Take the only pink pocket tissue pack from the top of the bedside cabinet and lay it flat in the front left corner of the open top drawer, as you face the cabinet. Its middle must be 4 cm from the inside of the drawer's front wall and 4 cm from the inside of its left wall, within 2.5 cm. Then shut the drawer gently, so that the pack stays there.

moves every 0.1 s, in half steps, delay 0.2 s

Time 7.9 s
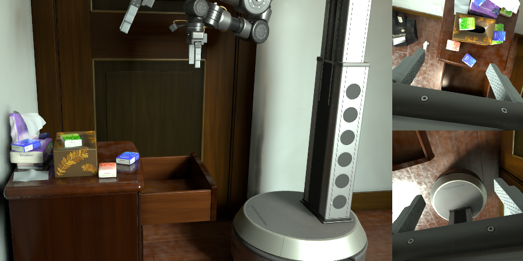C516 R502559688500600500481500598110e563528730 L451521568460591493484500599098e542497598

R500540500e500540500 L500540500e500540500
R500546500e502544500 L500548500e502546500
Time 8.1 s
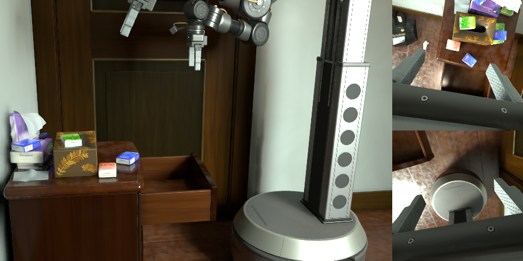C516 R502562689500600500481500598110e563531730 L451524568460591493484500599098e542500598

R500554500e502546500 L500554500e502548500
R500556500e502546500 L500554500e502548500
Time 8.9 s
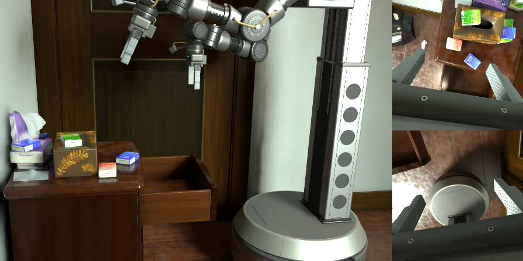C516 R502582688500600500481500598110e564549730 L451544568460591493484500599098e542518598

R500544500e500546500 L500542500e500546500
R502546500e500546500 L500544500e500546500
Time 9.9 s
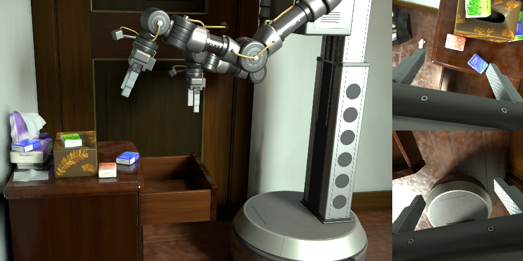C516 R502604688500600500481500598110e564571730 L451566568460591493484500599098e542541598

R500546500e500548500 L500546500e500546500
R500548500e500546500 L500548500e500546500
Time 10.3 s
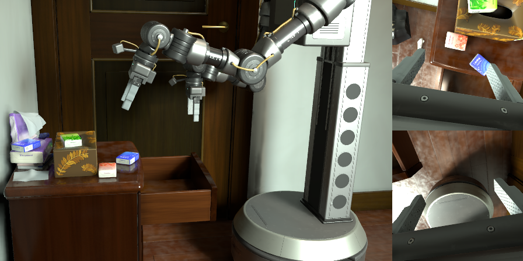C516 R502613688500600500481500598110e564581730 L451575568460591493484500599098e542550598

R500546500e500546500 L500546500e500546500
R500548500e500546500 L500546500e500546500
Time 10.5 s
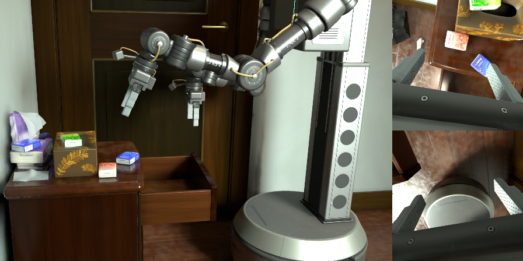C516 R502618688500600500481500598110e564585730 L451580568460591493484500599098e542554598

R500546500e500546500 L500546500e500546500
R500544500e500546500 L500544500e500546500
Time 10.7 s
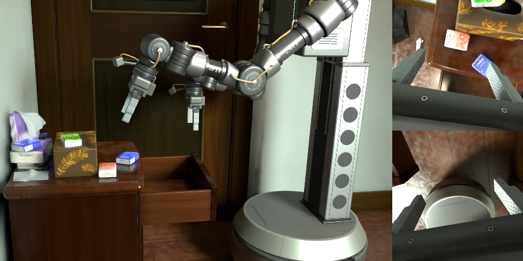C516 R502621688500600500481500598110e564587730 L451583568460591493484500599098e542557598

R500546502e500546500 L500546500e500546500
R500544500e500546500 L500544500e500546500
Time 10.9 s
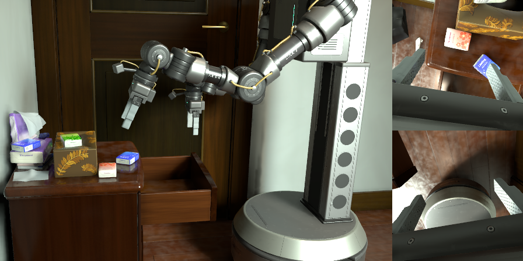C516 R502627688500600500481500598110e564594730 L451589568460591493484500599098e542564598

R502544500e500546500 L500544500e500546500
R502544500e500546500 L502544500e500546500
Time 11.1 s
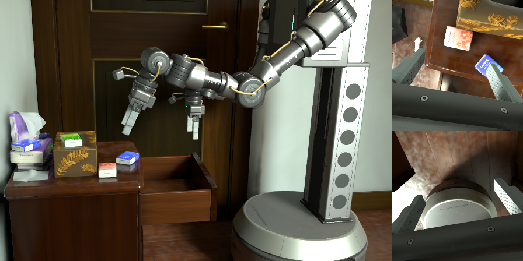C516 R502630688500600500481500598110e564597730 L451592568460591493484500599098e542566598

R500546500e500546500 L500544500e500546500
R500546500e500546500 L500546500e500546500
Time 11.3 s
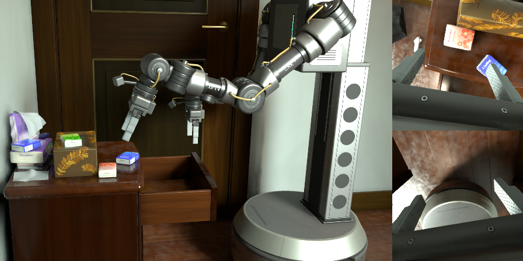C516 R502635688500600500481500598110e564601730 L451597568460591493484500599098e542570598

R500542500e498546500 L500542500e500546500
R500536500e498546500 L500536500e498544500
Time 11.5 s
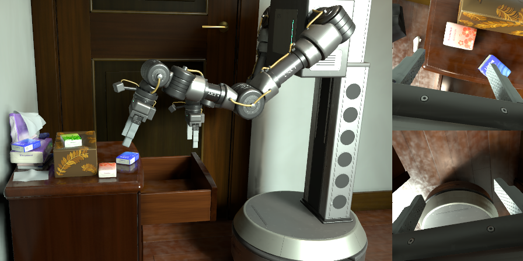C516 R502640688500600500481500598110e564608730 L451602568460591493484500599098e542577598

R500528500e498538500 L500528500e498536500
R500520500e499526498 L500520500e498526500
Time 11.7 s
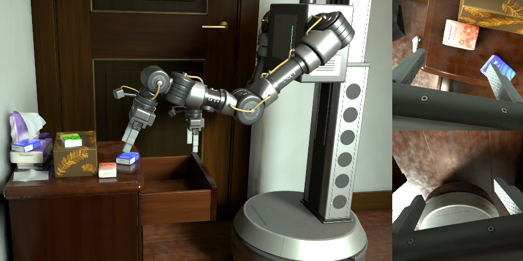C516 R502644688500600500481500598110e564612730 L451607568460591493484500599098e542582598

R500512500e500514500 L502512500e500514500
L502506500
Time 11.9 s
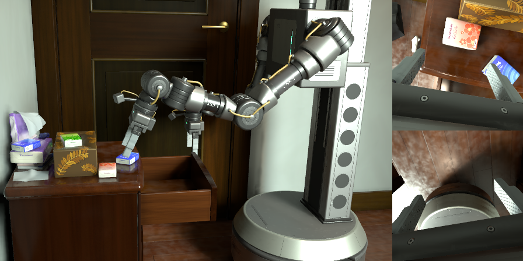C516 R502647688500600500481500598110e563616730 L451609568460591493484500599098e541584598

hold
hold
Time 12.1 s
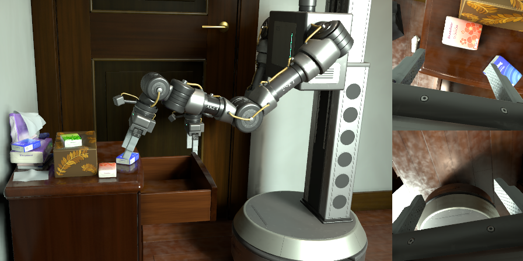C516 R502648688500600500481500598110e563616730 L451610568460591493484500599098e541585598

L488510499
L474520498
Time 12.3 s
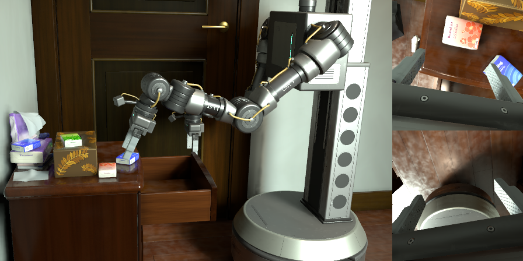C516 R502648688500600500481500598110e563616730 L451610568460591493484500599098e542585598

L456532495500498500500
L446540495
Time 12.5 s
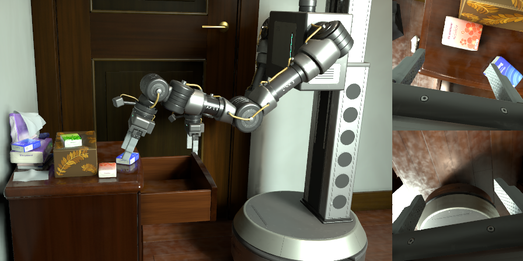C516 R502648688500600500481500598110e563616730 L448612568460591493484500599098e540583598

L450544494
L460542494
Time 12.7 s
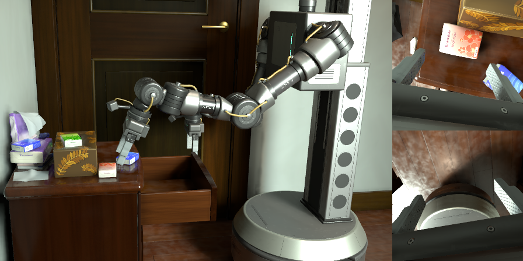C516 R502648688500600500481500598110e563616730 L443616567460592493483500599098e537579597

L472538495
L480530497
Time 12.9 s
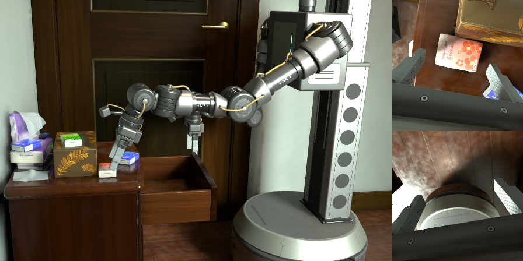C516 R502648688500600500481500598110e563616730 L439620567460592493483500599098e534574596

L490520500
hold
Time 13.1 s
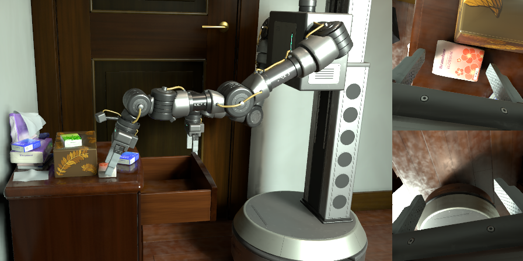C516 R502648688500600500481500598110e563616730 L437623566460591493483500599098e533570595

hold
L500500500500500500467
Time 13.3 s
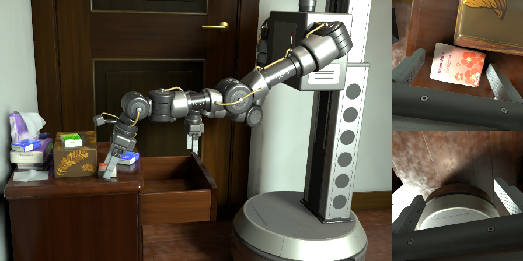C516 R502648688500600500481500598110e563616730 L436624566460591493483500599098e532569595

L500500500
hold
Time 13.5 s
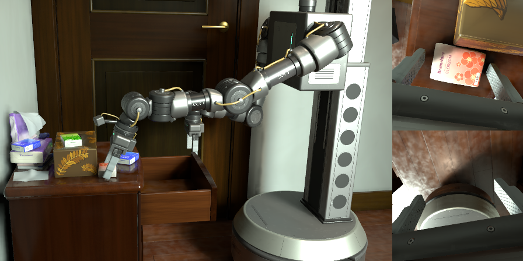C516 R502648688500600500481500598110e563616730 L437624566460591493483500599098e532569595

hold
hold
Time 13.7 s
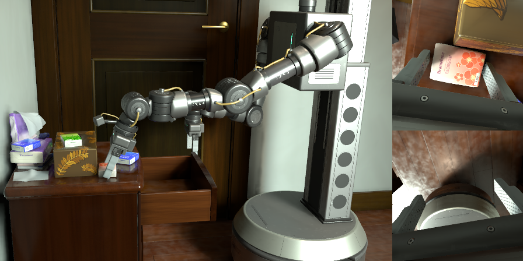C516 R502648688500600500481500598110e563616730 L436624566460591493483500599070e532569595

hold
hold
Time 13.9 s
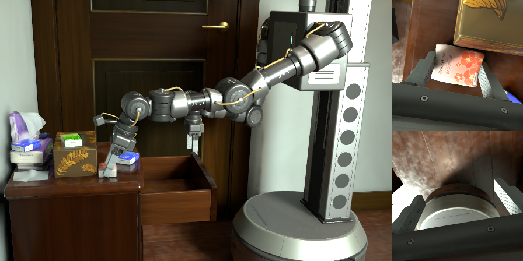C516 R502648688500600500481500598110e563616730 L436624566460591493483500599065e532569595

hold
L506482501
L514464503
L531448510499498506500
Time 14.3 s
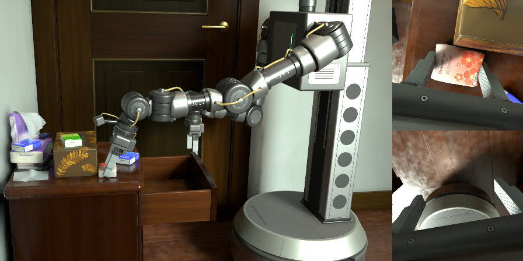C516 R502648688500600500481500598110e563616730 L437624566460591493483500599065e532569595

L550444516498498510500
L574462527496498516500
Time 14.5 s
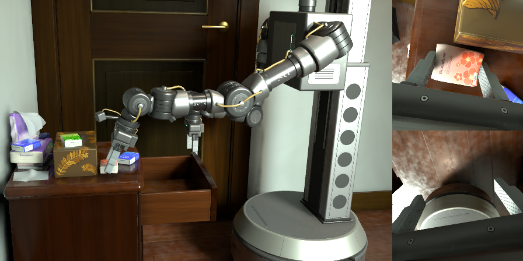C516 R502648688500600500481500598110e563616730 L439618567459591492483500599065e535575596

L592482535493498521500
L605504541492498525500
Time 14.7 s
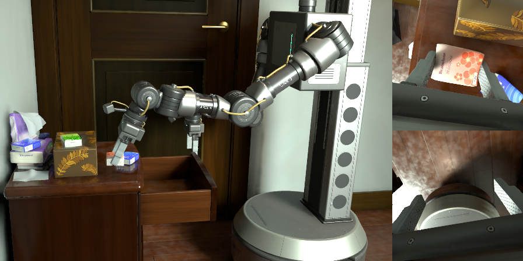C516 R502648688500600500481500598110e563616730 L446613569455589491482501598065e541585599

L609512541491498527500
L610524540493498521500
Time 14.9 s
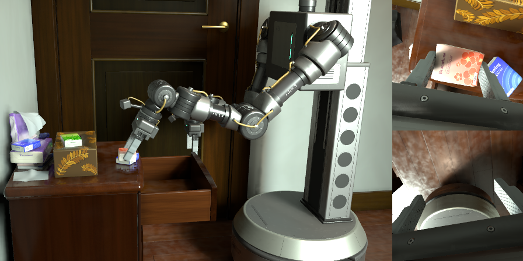C516 R502648688500600500481500598110e563616730 L456613573448584488481502598065e552597604

L608534537493498511500
L609548533498498493500
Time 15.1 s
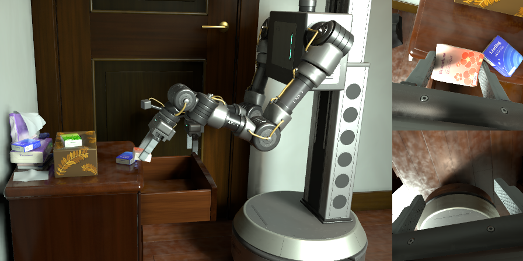C516 R502648688500600500481500598110e563616730 L466615577441579485480503598065e564607608

L608560529500498475500
L603568525502498466500
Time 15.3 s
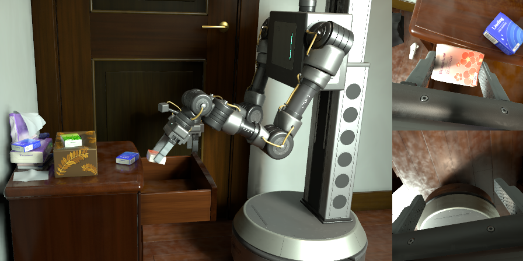C516 R502648688500600500481500598110e563616730 L477619581441579484480505598065e575612608

L597570524502498466500
L578560519503498472500
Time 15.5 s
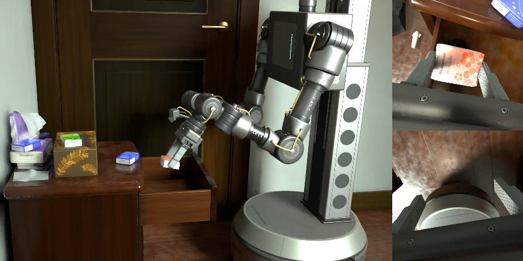C516 R502648688500600500481500598110e563616730 L487626583451585484479507598065e582615606

L559544512501498478500
L531524508
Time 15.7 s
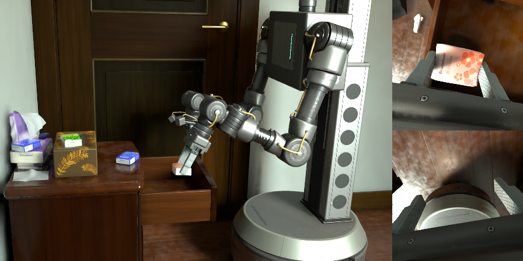C516 R502648688500600500481500598110e563616730 L496632585459590484479508598065e587616605

L514510503501500494500
hold
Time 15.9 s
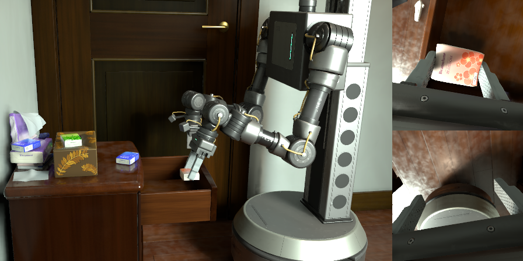C516 R502648688500600500481500598110e563616730 L499635586464592484479508597065e589617604

hold
L500516500500500494500
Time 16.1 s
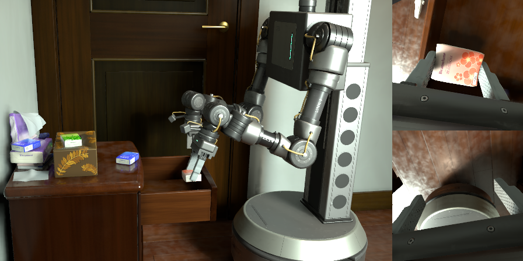C516 R502648688500600500481500598110e563616730 L500635586465592485480508598065e589617604

L502532499500500490500
L507554498502500482500
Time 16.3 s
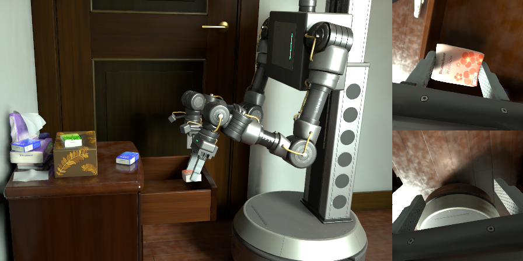C516 R502648688500600500481500598110e563616730 L500636586466593485480508598065e589617604

L509568498505500479500
L508574500504500476500
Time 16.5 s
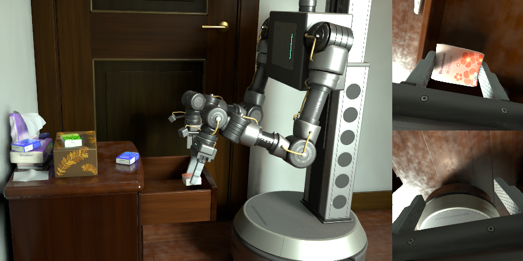C516 R502648688500600500481500598110e563616730 L500641586471594486480509598065e588617604

L506570500503500480500
L504558499501500486500
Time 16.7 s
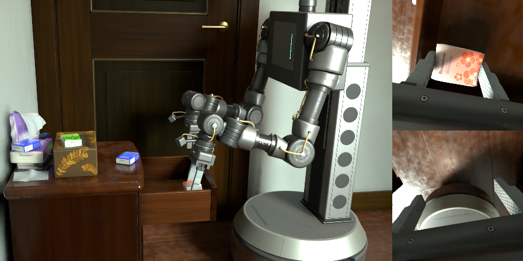C516 R502648688500600500481500598110e563616730 L501648586478597487481509598065e587616605

L504546499
L502534499
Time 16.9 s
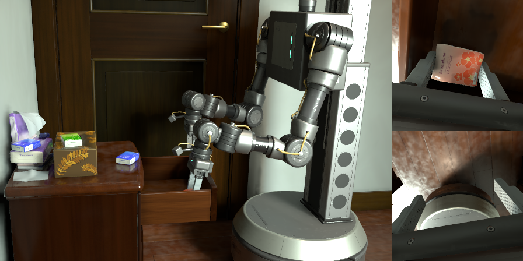C516 R502648688500600500481500598110e563616730 L502654586484598488481509598065e586616605

L502528499
L502518500
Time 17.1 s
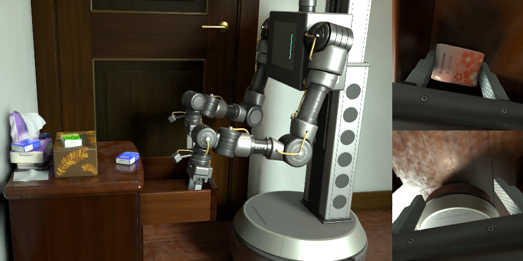C516 R502648688500600500481500598110e563616730 L502658586485598488481509598065e586616605

hold
hold
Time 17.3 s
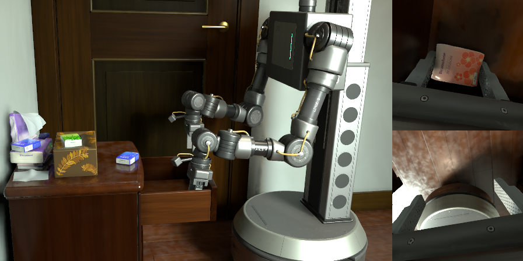C516 R502648688500600500481500598110e563616730 L502660586485598488481509598065e587616605

hold
hold
